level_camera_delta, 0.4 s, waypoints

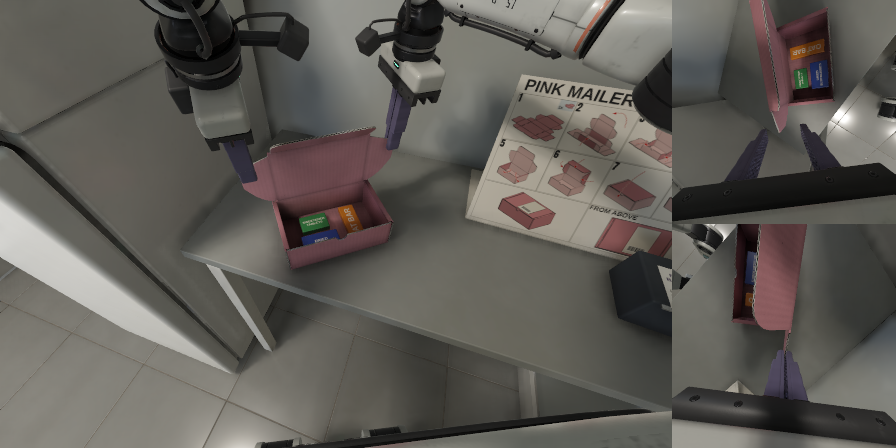R 113 323 483, -3 100 9, -31 -9 95, 2. L -144 264 356, -12 92 37, 29 38 -88, 60. Base. Head -6 50. Camera 491, 0 77 64, 100 0 0

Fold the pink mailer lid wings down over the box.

R500500500500500500498 L478529529469499490486 B500500500 E500500
